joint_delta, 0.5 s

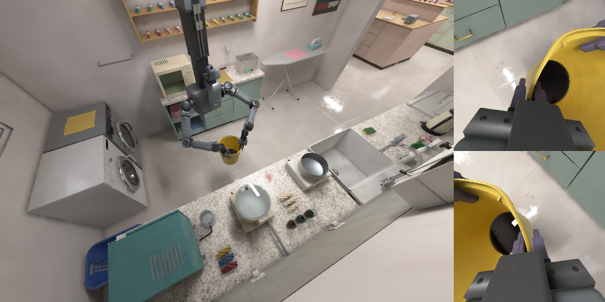R joints 42 29 -52 90 -71 -32 77, 514 -80 656, 21 36 -91, 73 -68 -10, 17. L joints 62 36 -82 93 -57 -19 89, 514 82 657, 20 -35 -91, -73 -68 10, 18. Torso joints 253. Base. Camera 1225 -574 2045, -47 31 -83, 58 81 -3

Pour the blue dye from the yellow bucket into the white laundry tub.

R501496504483498518499483 L494500503487509519496483 T552 B500500500
